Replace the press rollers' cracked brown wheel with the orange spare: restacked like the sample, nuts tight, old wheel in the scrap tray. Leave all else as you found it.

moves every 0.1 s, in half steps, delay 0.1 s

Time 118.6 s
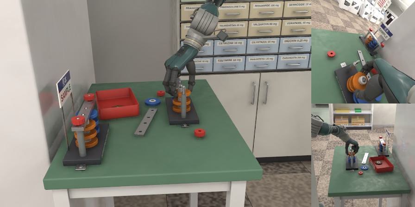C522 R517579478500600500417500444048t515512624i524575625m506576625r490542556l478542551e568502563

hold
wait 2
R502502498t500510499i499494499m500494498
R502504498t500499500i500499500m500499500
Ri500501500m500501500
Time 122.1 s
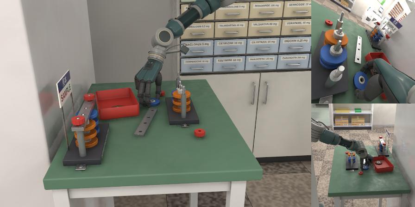C522 R493595503500600500446499416052t515513624i524579625m506580626r490540566l479539559e568509559

Rt500499500i499500500m500495500
Rt500503500i499499500m500498500
Rt501511499i499495499m500496499r500500498l500500499
Rt501519498i499491499m500493498r500500497l500500497
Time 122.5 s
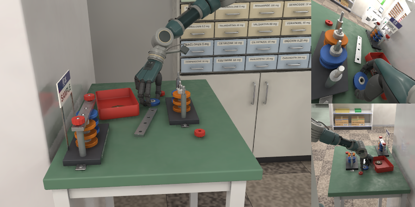C522 R493595503500600500446499416050t515513624i523578625m506579625r490540565l479539559e568509559

Rt501520497i499491499m500491498
Rt501520497i499489499m500490498r500500497l501501497
Rr500500497
Rl501501498
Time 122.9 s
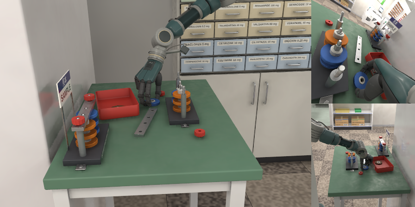C522 R493596503500600500446500416048t515515624i524577626m506578625r490540561l479540555e568509559

R504496498502502500500r500501497l500500498
R506470498502508500500
R506440496500516500500r500501497l500500498e498442522
R517416489500520500500
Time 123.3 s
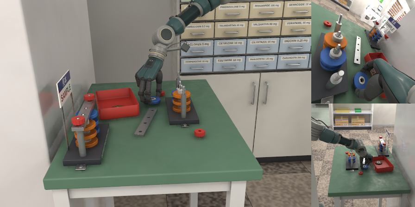C522 R494587503500600500439500421048t515514624i524577626m506578625r490541558l479540553e568503562

R532410479502522500500
R547418468502524500500r500501499l500501499e508422523
R557430461500526500500e520454526
R569448456500526498500
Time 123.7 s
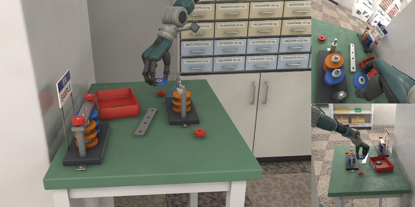C522 R503572497500600500428500431048t515514624i524577626m506578625r490542557l478541552e570486568

R574464452500524498500r500501499
R563488459500524500500
R542506470500524502500
R523510482500516500500
